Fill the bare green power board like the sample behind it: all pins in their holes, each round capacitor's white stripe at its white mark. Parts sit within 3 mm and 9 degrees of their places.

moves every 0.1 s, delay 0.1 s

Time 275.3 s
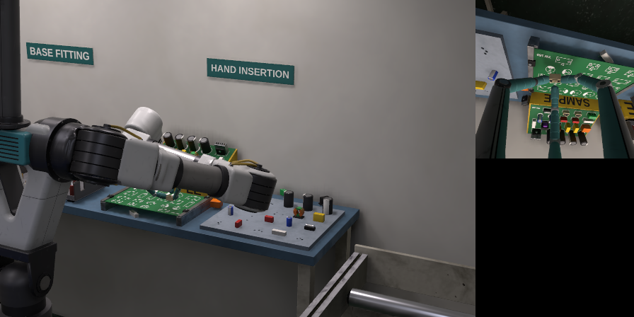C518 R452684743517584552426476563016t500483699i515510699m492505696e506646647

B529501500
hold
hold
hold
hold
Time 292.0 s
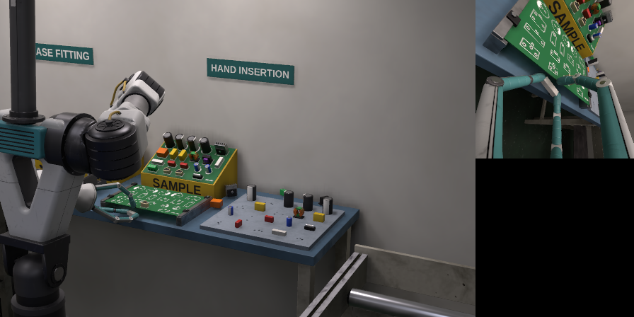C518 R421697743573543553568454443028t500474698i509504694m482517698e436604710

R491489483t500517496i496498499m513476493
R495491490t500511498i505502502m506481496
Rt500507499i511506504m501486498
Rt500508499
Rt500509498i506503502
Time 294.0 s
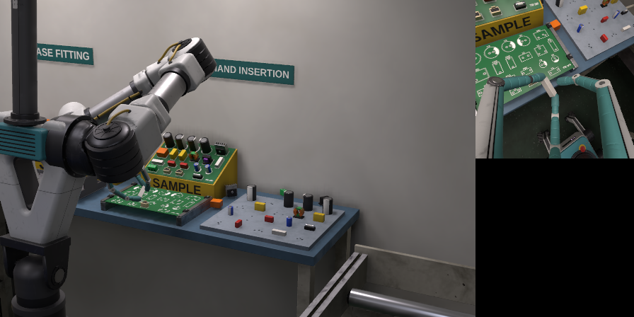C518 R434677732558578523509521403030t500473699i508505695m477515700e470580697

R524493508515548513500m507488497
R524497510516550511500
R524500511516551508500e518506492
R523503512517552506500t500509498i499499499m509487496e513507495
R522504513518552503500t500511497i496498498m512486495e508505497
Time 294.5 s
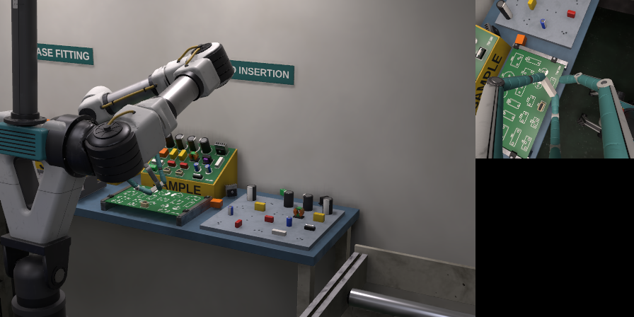C518 R444676734552585503445536424034t500473699i514508697m477515700e481582692

R521506514519553501500t500512497i494497498m514484494e505507500
R520507516520553499500t500514497i493496498m516482494
R518509517520553497500t500515496i493496498m518481493
R516509517521553495500t500510498i502501501m511486496
R514510519521553494500t500508498i508504502m507488497e493508507
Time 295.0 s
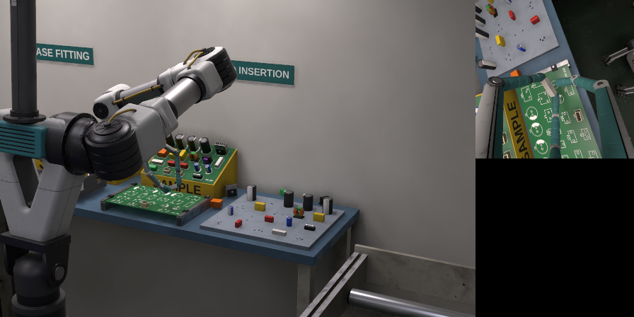C518 R452679739548587489413547488027t500474699i505503694m478515699e483584692

R513511520522554493500i508505503
R512512520522554492500t500510498i502501501m509486496
R511513520522553491500t500512497i497498499m512484495
R511513519522553491500t500513497i494496498m514483494e490513510
R509512518522553491500t500515496i493496497m516481493e490511509
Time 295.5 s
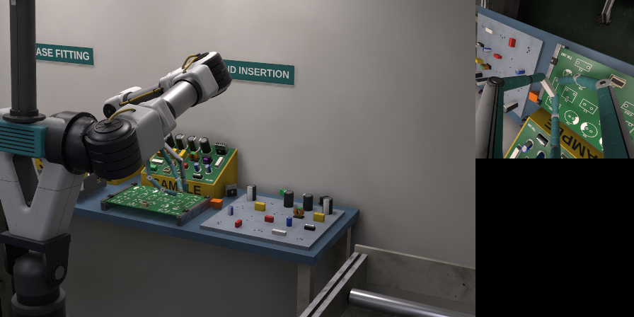C518 R457684747546587480436548560031t500473699i511506696m477515699e479588695

R508510515520552491500t500516496i493496497m518480492e489509509
R506508512518548491500t500517495i494497497m519479491
R504509508513538493500i497498499
R502512504509525495500m518478492
R500512501t500511498i506504503m511482496
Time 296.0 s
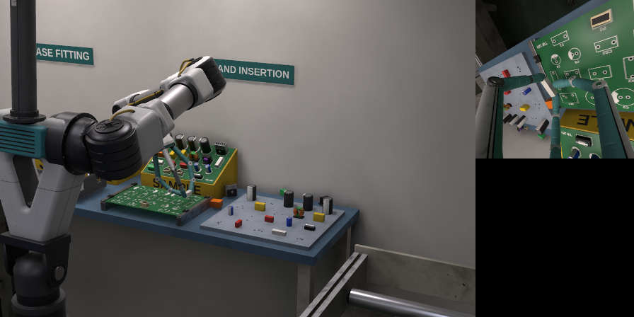C518 R459688751541587473491533594024t500474698i502501692m479516699e476591698

R499509500502505499500t500506499i512507505m505487498
Rt500508499i511506504
Rm507488497
Ri501501500
hold
hold
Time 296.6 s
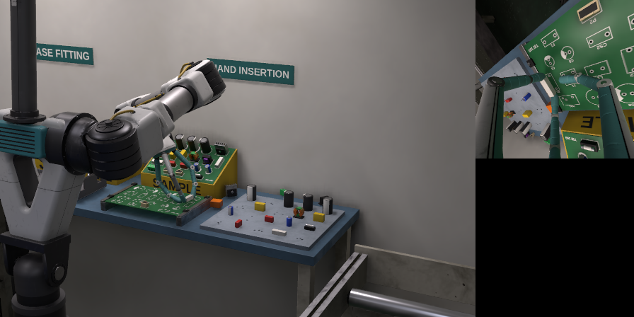C518 R460692752540587473499531595034t500473699i513508697m476514700e475594699

hold
hold
R498498499
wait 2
Rt500512497i495497498m514485495
Rt500514496i493495497m516484493
Ri493496497m517483493
hold
Ri499500500m514481494
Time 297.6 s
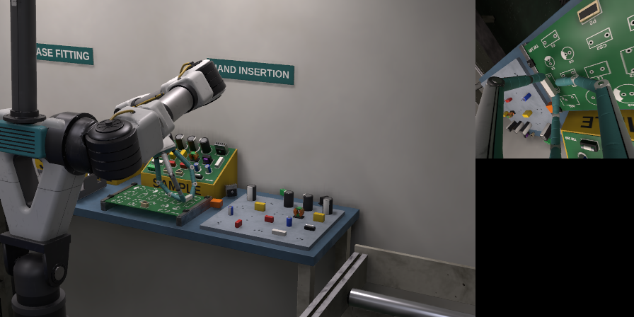C518 R459691752540587473499531595028t500474699i507504694m478516699e475594699

hold
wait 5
R499499500500501499500
R501499500501503499500
R502500500502504498500
R501501500
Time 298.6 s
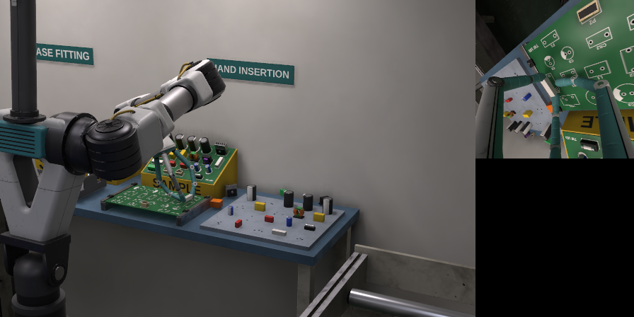C518 R460691752540587472500530595028t500474699i506504694m478515699e475594699

R500502499
R499503499
R499503499
R499504499t500514496m513480494
R499505500
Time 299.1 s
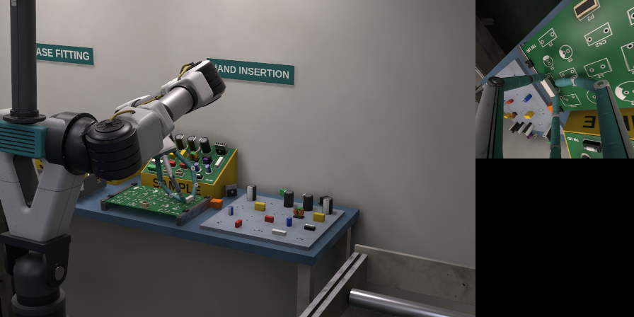C518 R460692752540587473503529596028t500474699i506504694m478515699e475594699

R499505500
R499505500
R499505499t500516496i499500500m515478493
R499505499t500519495i497499499m520475490
Rt500522493i494497498m524473488
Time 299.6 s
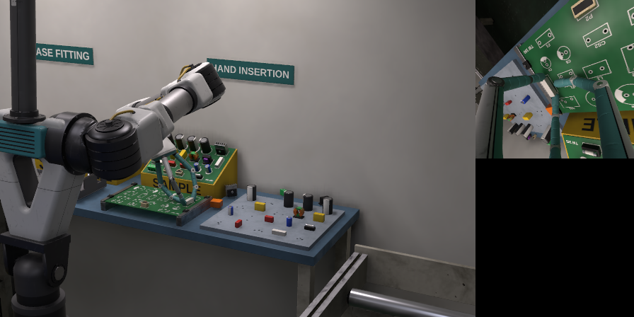C518 R460694752541587473503529596026t500474699i504502693m477515699e475595699

R499499499t500525492i492496497m528471486
Ri492495496m527472487
hold
hold
Ri499500500
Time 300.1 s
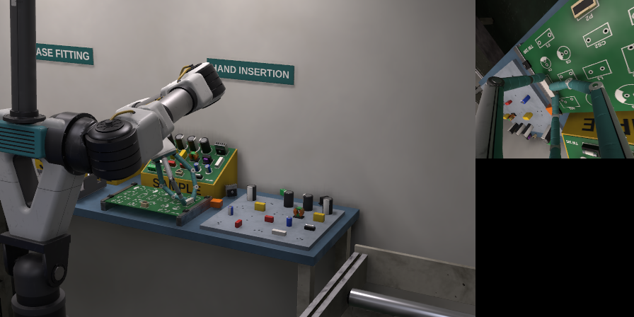C518 R460694752541587473503529596026t500474698i495497689m478515699e475595699

hold
R499499499500500501500t500513497i499500500m515486495
R499499499501500502500t500499500i500499500m500500501
R499498499501500503500i501500500m499500500
R500498499502500503500t500499500i502501500m499500500
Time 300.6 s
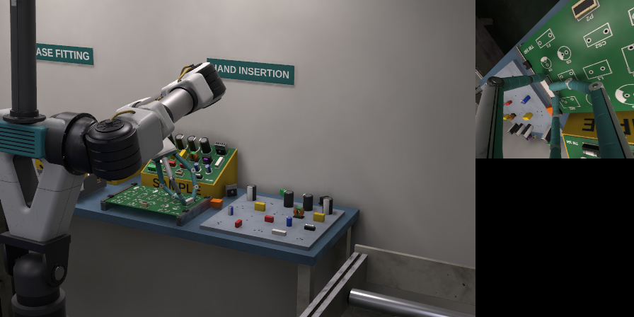C518 R460694752540587473503529596027t500473699i495498689m477516699e476595699

R501498499502500503500t500499500i502502500m499501500
R501498499502500503500t500498500i503502500m498501500
R500498499502500504500t500491500i517510505m491504500
R499498500503500505500t500488500i528516508m489504500
R500497499503500506500t500492501i527515508m493502500
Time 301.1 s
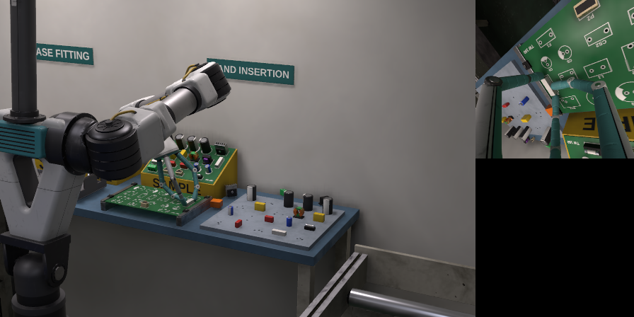C518 R460694752536590475501526596031t500468699i501501691m473518699e479595697

R500497499503501506500t500499500i524514506m499499500
R499496499502501505500t500503500i525514506m502498500
R497492501t500503500i527516506
R495486501501500502500i528517506
R494481502i527516506
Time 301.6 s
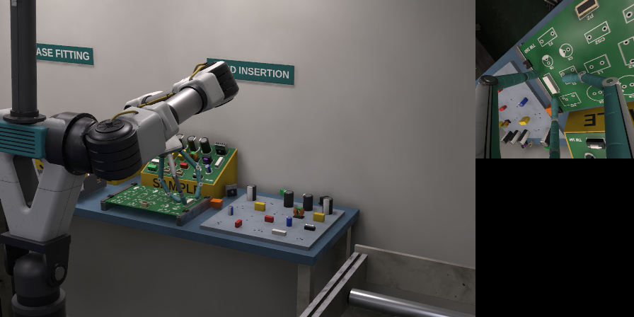C518 R460692752530593478501523597053t500463699i521512695m468519699e484593694

R495481502i523513504
hold
R497492500i501500500
Ri487493499
Ri484491498
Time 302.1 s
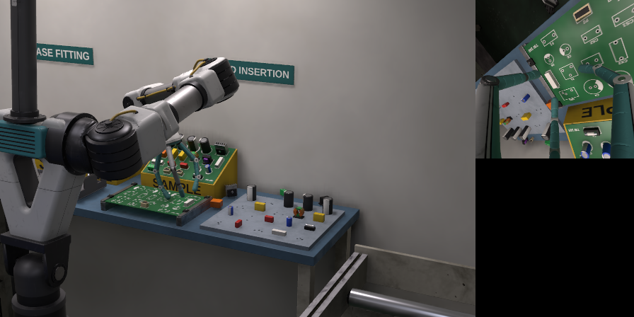C518 R459687753529593479500522598074t500463699i549528701m468518699e484591693

Ri488493498
hold
R504497500501503501500t500505500i497499500m504498500
R513495500504508503500i494496500e514496489
R525492501508516505500t500505500i492495500m504498500
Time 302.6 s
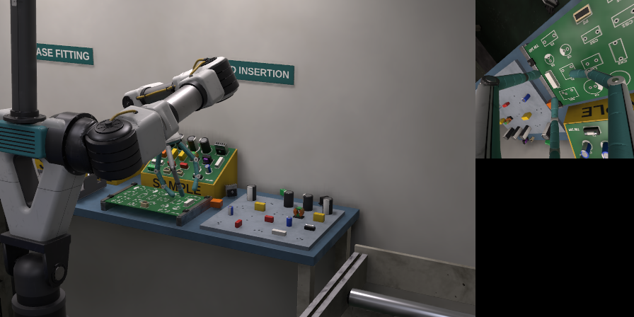C518 R459686753529593479500522598060t500465699i533519699m469518699e484591693

R537491501512524508500t500505500i496498500m504498500
R544492502515532509500i496498500m504498500
R548496503516537510500i496498499m504498499
R548501505515540510500t500511497i484491496m515491496e540507463
R548506509514542509500t500502500i497499500m503498500e533511469
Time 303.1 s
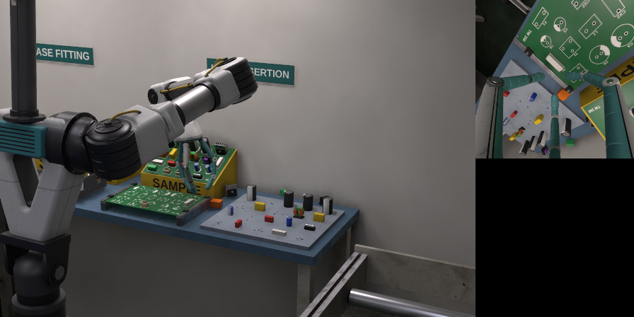C518 R471684754514598486530509595044t500472699i524514699m475515699e497589682

R543510512511540508500t500497501i504502502m497501502e523511478
R534512513508534505500
R523511511505524503500i504502501
Rm499501500
hold
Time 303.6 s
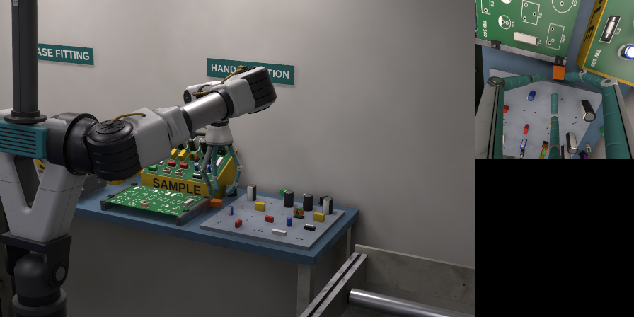C518 R486688759500600497571502570042t500472700i524514700m476513700e506593674

hold
hold
hold
R499505499501501500500
R498511498501502500500
R498518498
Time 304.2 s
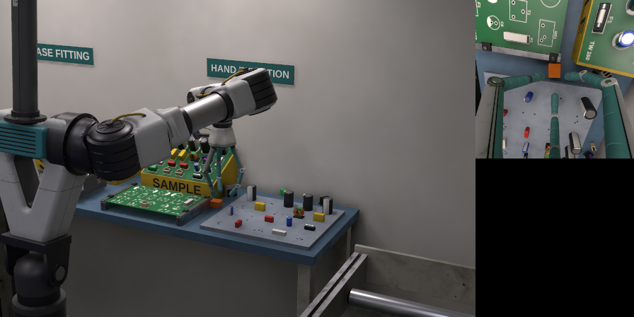C518 R488689760500600499575501567043t500472700i524514700m476514700e507593673

R498520498
R499519499
R499516499t500502500i499499500m502499500
R498510499t500505499i493496498m506496498
Rt500502500i497499500m502499500
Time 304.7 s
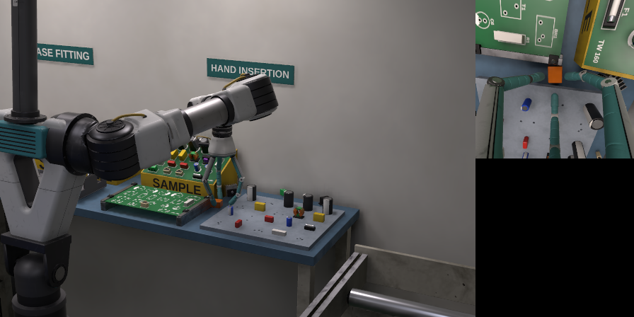C518 R488697759499600499576501565042t500472700i524514700m476514700e507597674

R496501500t500503499i496498499m504498499
Rt500508498i491495497m511494497
Rt500514496i483490494m519489494
Rt500498501i504502501m499501501
R498499500t500495502i507501502
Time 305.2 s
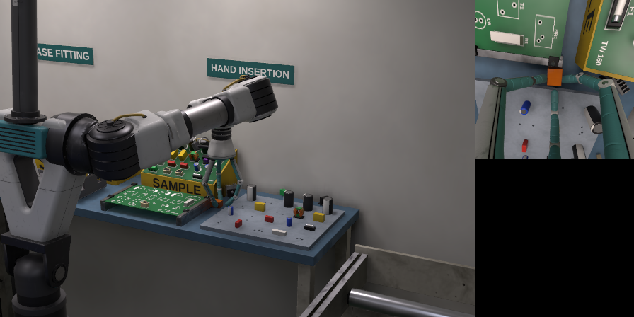C518 R487698759500600499576501566022t500480698i515511698m488507696e507598674

Rt500500501i501496501m497502503
Rt500509497i487492496m511494497
Rt500516495i479488493m519489494
Ri483489493m514492494
Rt500509498i491489496m504498499
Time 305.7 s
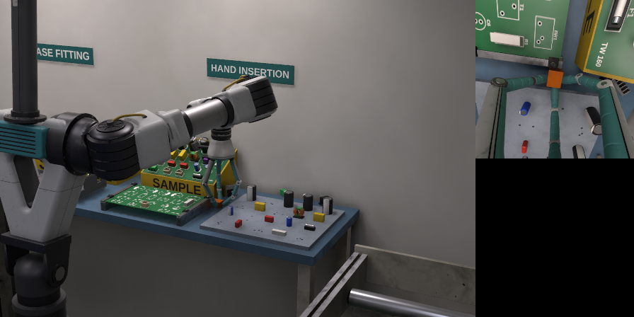C518 R487698760499600499576501565018t500480698i514511698m493504696e507598674

Rt500507499i494490497m502499500
R499496500t500509498i491488496m504498499
R500492501t500510497i491487496m506497498
R501485503
R502478506i490487495
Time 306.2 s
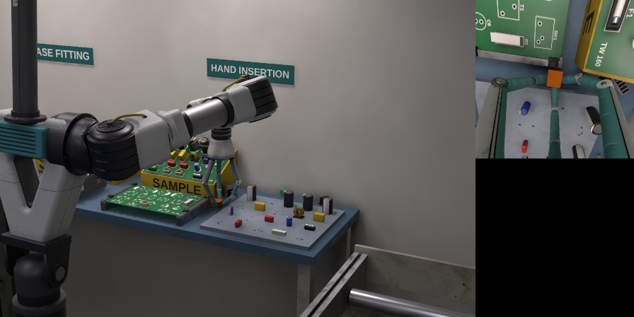C518 R487698760499600499576501566018t500480699i515510699m493504696e507598674

R502475507m504497498e495488502
R501474506i489487495e495489503
R500479504
hold
hold
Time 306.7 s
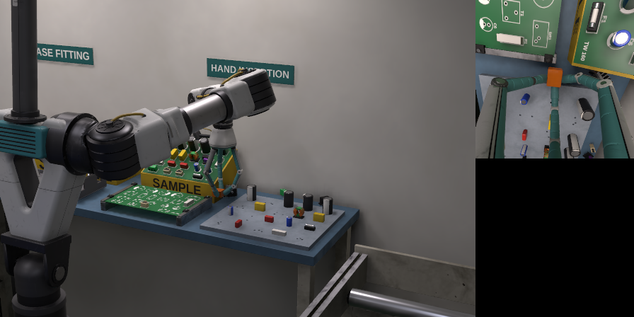C518 R488689762500600499576501565018t500479698i515510699m494504696e506594675

Ri490486495
R499498499
hold
hold
R497496500501489500500
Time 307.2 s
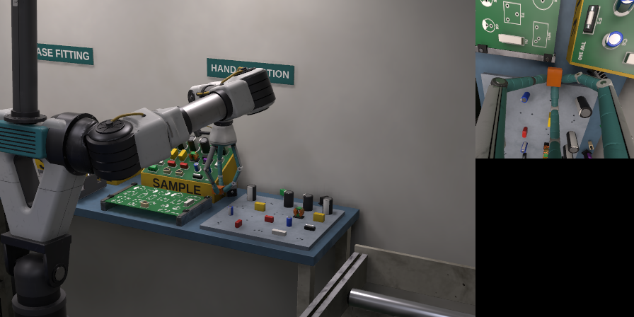C518 R488688762500600499576501566018t500479699i516509699m494504696e506594675

R495493500501476500500t500511497i489486495m503498499
R492489501501460501500e501503499
R489486501502450501500e501501499
R484484502502443501500e499500501
R477483503502440500500t500513496i487484493m504497498e497500503
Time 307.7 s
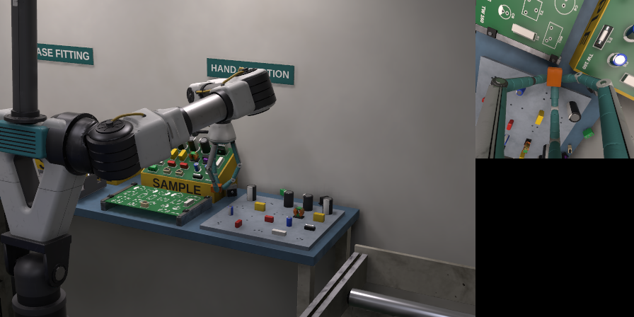C518 R487686762499600500550501587018t500479699i516509699m494504696e506594674

R467486503502439500500t500515495i485482492m507496497e494502508
R457489505502438500500t500517495i483481491m509494496e491503511
R446493506502438499500m508494496e486504517
R437495507501438499500t500515495e480503522
R430498507501439498500t500512496i485483492m503497498e475503526
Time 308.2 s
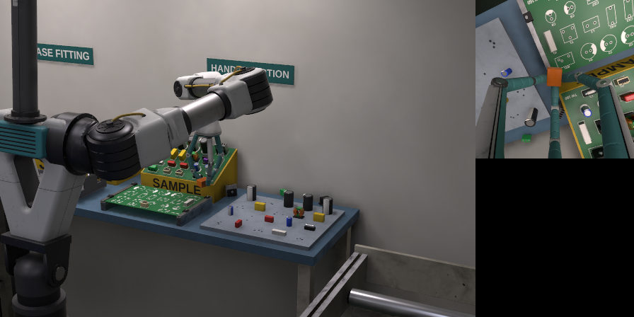C518 R474681764498600501472498596017t500480698i516508699m495503696e504594677

R426500508500439498500t500509497i488486494m499499500e470506530
R426502509500439497500t500511497e465507533
R427503510499439497500t500512497e461507533
R427504512499439497500
R428504513498439497500t501513496i487486493m502498499
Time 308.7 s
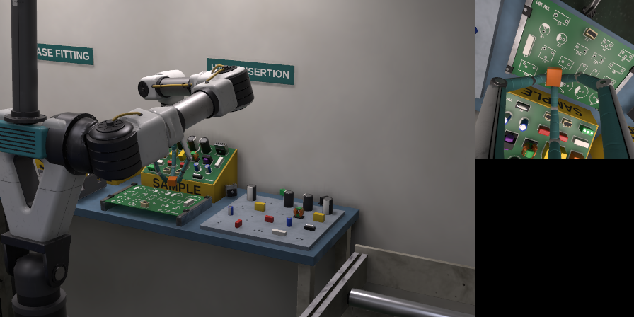C518 R447682768500600500411500545018t500479698i516508699m493503696e492595688

R430506514497439497500t501515496i485484493m505497498
R433506514497440497500t501517495i483482491m507496497e445511532
R441506513497443497500m508495497
R450507511497449497500t501517495m507496497
R466511507498463498500t501516495m506496497
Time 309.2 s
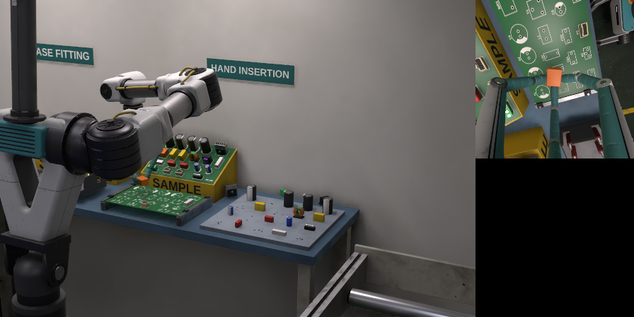C518 R422684773505600498406504467017t500479698i516508698m495503696e472599701

R480514504
R491512501t501513496i485483492m502498499
Rt501510497i488487494m498500500
Rt501511497
Rt501513497
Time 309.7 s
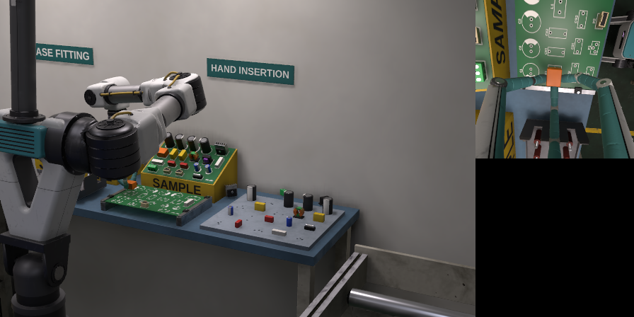C518 R413689775507600498421504438018t500479698i516508698m493503696e464603705

Rt501513497i488486494m501499500
hold
Rt501513496i487484493m502499499
R499501500500499500500t501514496m503499499
R499503500t501514496i486483493
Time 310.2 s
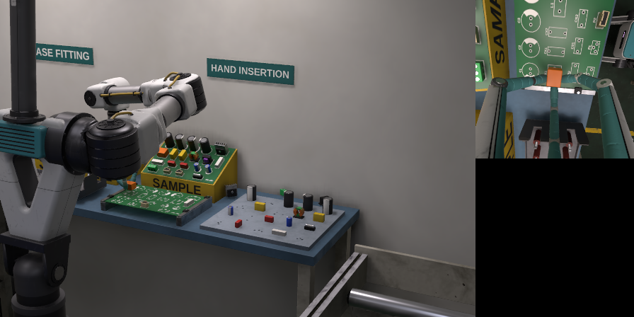C518 R413689775507600498421504438018t500479699i515509698m493503696e464603705

R499505500
R499505499500499499500t501515495i485482492m503498499
R499504499t501515495m504498499
R499504499i485481492
R499505499t501514496
